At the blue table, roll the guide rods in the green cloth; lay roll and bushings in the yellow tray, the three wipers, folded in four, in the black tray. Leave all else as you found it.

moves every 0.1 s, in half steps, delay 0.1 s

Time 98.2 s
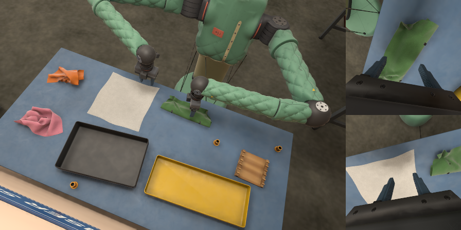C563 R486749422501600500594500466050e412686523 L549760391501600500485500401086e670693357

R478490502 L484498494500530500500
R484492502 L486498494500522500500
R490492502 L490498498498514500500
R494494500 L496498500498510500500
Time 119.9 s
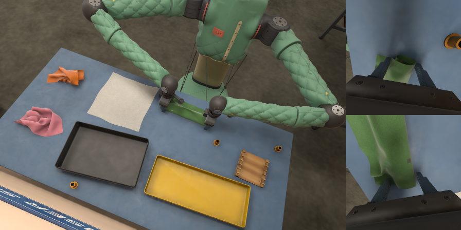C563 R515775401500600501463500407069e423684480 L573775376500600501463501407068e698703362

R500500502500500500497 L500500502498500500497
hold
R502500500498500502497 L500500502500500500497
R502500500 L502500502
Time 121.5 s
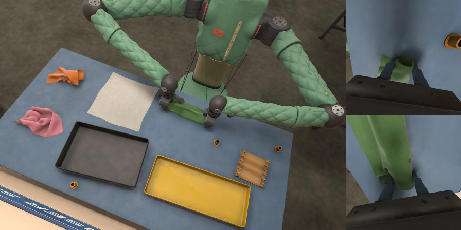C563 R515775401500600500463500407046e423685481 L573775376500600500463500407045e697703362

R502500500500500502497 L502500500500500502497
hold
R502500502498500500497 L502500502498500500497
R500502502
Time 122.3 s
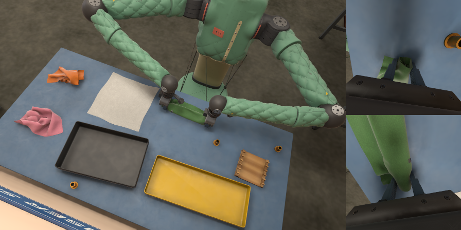C563 R515775401500600500463500407035e423685481 L573775376500600500463500407034e697703362

R500502500500500502497 L502500500500500502497
hold
R502500502498500500497 L502502502498500500497
hold
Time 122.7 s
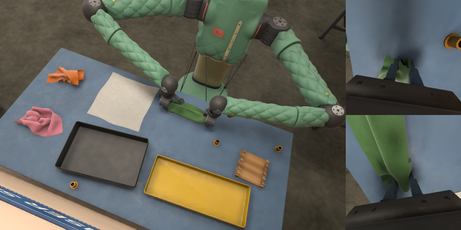C563 R515775401500600501463500407029e423685480 L573775376500600501463501407028e698703362

R500502502500500500497 L500500502500500500497
hold
R502500500500500500497 L502500500500500502497
hold
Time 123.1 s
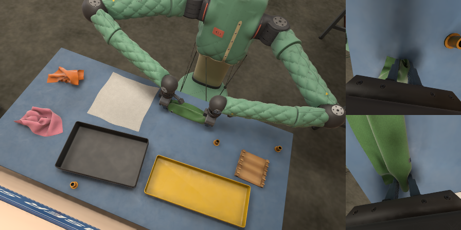C563 R515775401500600501463500407024e423685480 L573775376500600501463501407023e697703362

R500500500498500502497 L502502500498500500497
R500502502
R502502502500500500497 L500500502500500500497
hold
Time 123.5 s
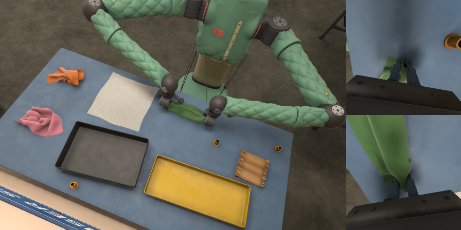C563 R515775401499600500463500407018e423685480 L573775376500600500463500407017e698703362

R500500500500500500497 L502500500500500500497
L502500500
R500502502498500500497 L502500500498500502497
hold
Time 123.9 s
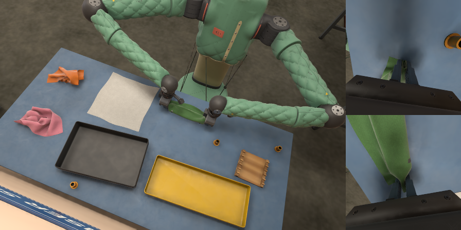C563 R515775401500600500463500407013e423685480 L573775376500600501463501407012e697703362

R502500502500500502497 L502502500500500500497
hold
R500502500500500500497 L502500500
L502500500498500500500
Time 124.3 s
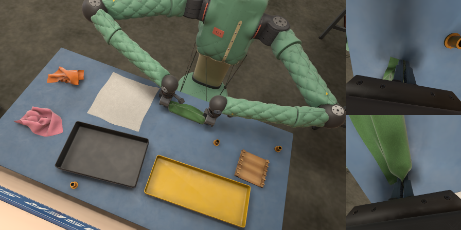C563 R515775401499600500463500407005e423685480 L573775376500600501463501407005e698704362

hold
L502502500498500500507
R500500500
R500500500500500502507 L502500502500500500500
hold
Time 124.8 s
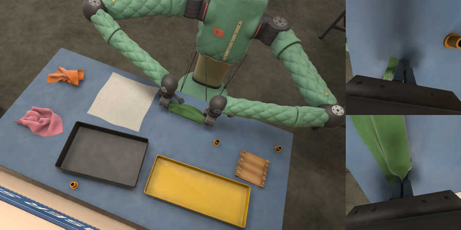C563 R515775401500600500463500407004e423685481 L573775376500600500463500407005e698703362

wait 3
R500502502 L502502500
hold
R500500502 L502500500
hold
hold
R500502502
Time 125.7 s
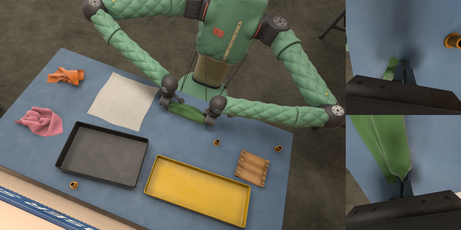C563 R515775401500600500463500407004e423685480 L573775376500600501463500407005e698704362

hold
R500500502
L502502500
hold
R502502502
L502500500
hold
R500500502
hold
hold
hold
R500502502
L502502502
hold
L502500500
R500500502
hold
hold
hold
R500502502
hold
L502502502
R500500502
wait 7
R500500502500500500490 L502502500500500500490
hold
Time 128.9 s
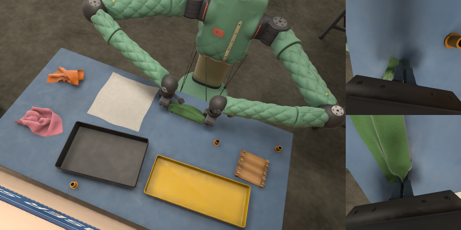C563 R515775401500600500463500407004e423685480 L573775376500600500463500407005e698704362

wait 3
L502500500
R500496502 L502498502
R500492502 L502492502
R502488502 L502488500
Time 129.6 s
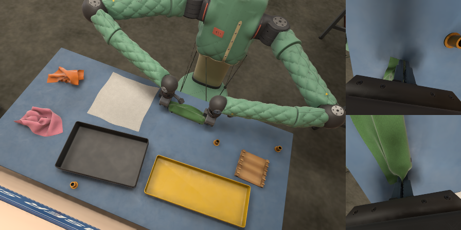C563 R515774401500600500463500407004e423685481 L573775376500600501463501407004e698704362

R502484502 L502484500
R502480500 L504482502
R502480500498500500500 L504480502
R502480502 L502478502
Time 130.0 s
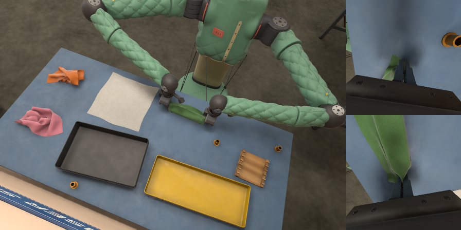C563 R515772401500600500463500407004e423684481 L573772376500600500463500407004e698703362

R500478502 L502478502
R500478502 L502478502
R502478502 L502478500
R502478502 L502478500498498500500
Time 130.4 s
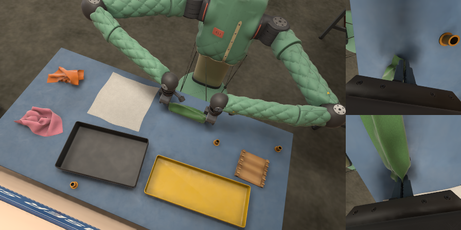C563 R515769401500600500463500407004e423683482 L573769376500600500463500407004e698701362

R502482500 L502482500
R502486500 L502486502
hold
R500494502
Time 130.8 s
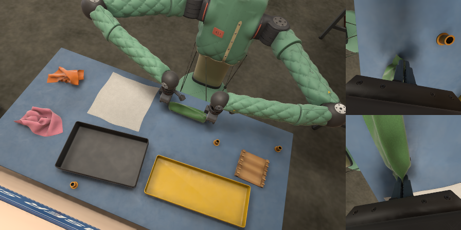C563 R515766401500600500463500407004e423682482 L573766376500600500463500407004e698700362

L502494500
hold
hold
hold
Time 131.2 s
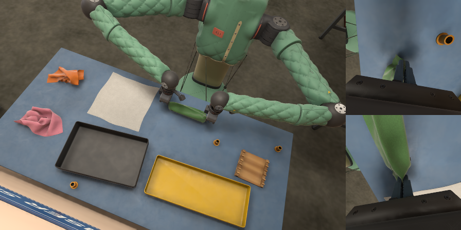C563 R515766401500600500463500407004e423682483 L573766376500600500463500407004e698700362

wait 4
R502490502 L502490500
R502484500 L502486500
R502476498 L502478500
R500468498e506484494 L504470498
